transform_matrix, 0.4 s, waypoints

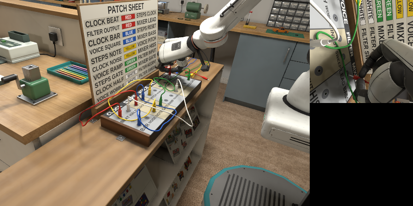R 609 19 66, 27 -56 -78, 91 42 1, 0, tips 25 51 155, 27 76 157, 10 64 90, -14 61 80, -31 59 73. Base. Camera 245 830 421, 40 -76 -51, -87 -50 6
matrix: -0.326 0.905 0.272 0.609 0.708 0.424 -0.564 0.019 -0.626 0.009 -0.780 0.066; gripper: 0.000; thumb: 0.025 0.051 0.155; index: 0.027 0.076 0.157; middle: 0.010 0.064 0.090; ring: -0.014 0.061 0.080; little: -0.031 0.059 0.073
base: 0.000 0.000 0.000

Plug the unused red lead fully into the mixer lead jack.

matrix: -0.326 0.905 0.273 0.605 0.708 0.425 -0.564 0.023 -0.627 0.009 -0.779 0.066; thumb: 0.025 0.056 0.153; index: 0.027 0.071 0.155; middle: 0.010 0.064 0.089; little: -0.030 0.059 0.072
